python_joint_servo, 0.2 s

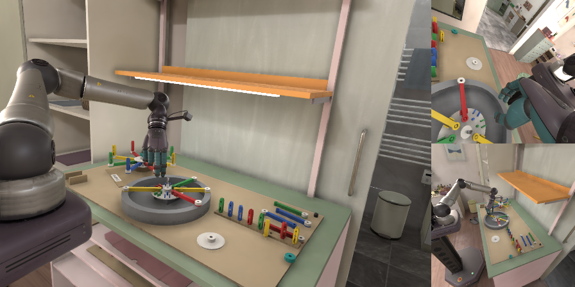R joints -54 70 -79 91 35 93 111, 463 -4 151, -1 -1 -100, -78 -62 1, 28, tips 15 25 124, 24 68 125, 7 68 125, -10 40 66, -21 39 60. Torso joints 726. Base. Camera -201 -544 483, 86 45 -26, 48 -87 8
arm.servo_j([-0.940, 1.221, -1.385, 1.586, 0.603, 1.617, 1.933])
arm.gripper.move(0.028)
arm.move_thumb(0.015, 0.025, 0.124)
arm.move_index(0.024, 0.068, 0.125)
arm.move_middle(0.007, 0.068, 0.125)
arm.move_ring(-0.010, 0.040, 0.066)
arm.move_little(-0.021, 0.039, 0.060)
torso.move(0.726)
base.move(0.000, 0.000, 0.000)

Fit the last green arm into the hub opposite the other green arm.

arm.servo_j([-0.942, 1.222, -1.385, 1.585, 0.604, 1.618, 1.935])
arm.move_index(0.024, 0.069, 0.125)
base.move(-0.007, -0.056, 0.000)
